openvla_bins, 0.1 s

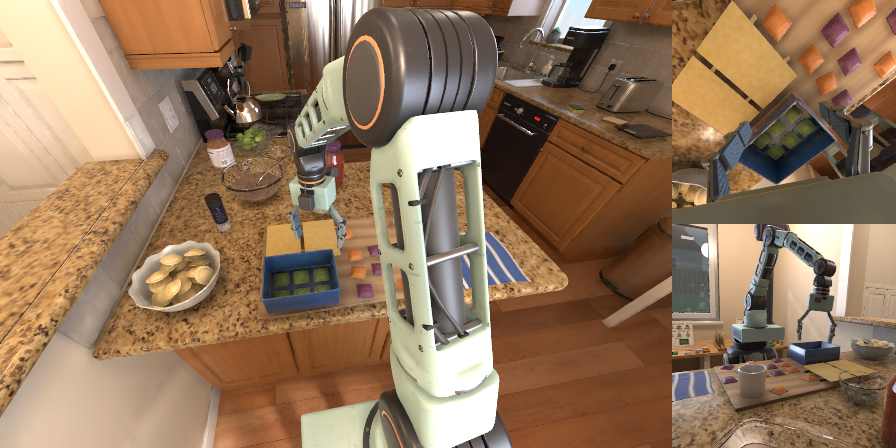R -47 39 704, 5 78 63, 94 17 -29, 114. Base. Camera 1553, 0 -73 -68

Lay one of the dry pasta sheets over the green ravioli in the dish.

128 126 132 130 115 119 211 128 128 128
